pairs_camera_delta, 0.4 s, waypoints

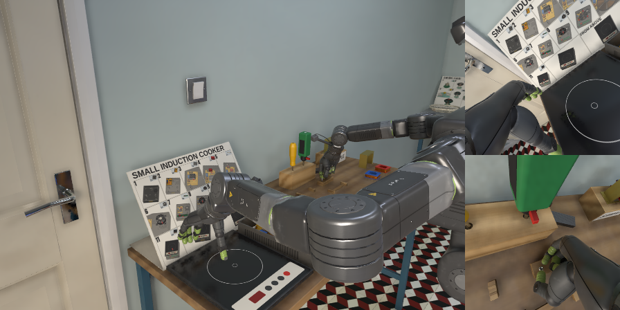R 403 110 1537, -17 99 -2, 0 2 100, 4, tips 18 33 106, 18 61 108, 6 43 74, -10 40 66, -22 39 60. L -62 229 869, 2 95 32, 70 22 -68, 96, tips 15 12 123, 21 -106 124, 4 -106 125, -13 -107 122, -28 -104 102. Base. Camera 627, -2 -95 -32

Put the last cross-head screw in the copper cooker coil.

R: position x=+0 y=+3 z=+1 rotation rx=+0.1 ry=+0.0 rz=+0.0 grip=-4 thumb thumb_x=+0 thumb_y=+5 thumb_z=+0 index index_x=+1 index_y=-5 index_z=+0 middle middle_x=+0 middle_y=+0 middle_z=+0 little little_x=+0 little_y=+0 little_z=+0 | L: position x=+0 y=+0 z=+0 rotation rx=+0.1 ry=+0.0 rz=+0.0
